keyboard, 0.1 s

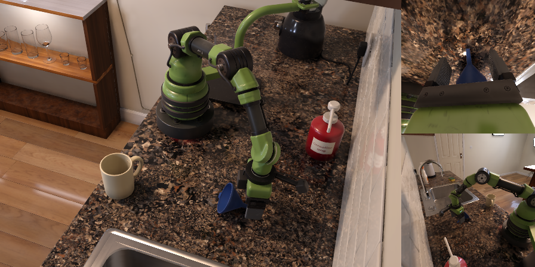R 153 838 677, -3 100 6, -7 6 -100, 77. Camera 884, 2 68 74, 100 -3 0

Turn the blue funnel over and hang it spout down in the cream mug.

> a12 r11 l6 z16
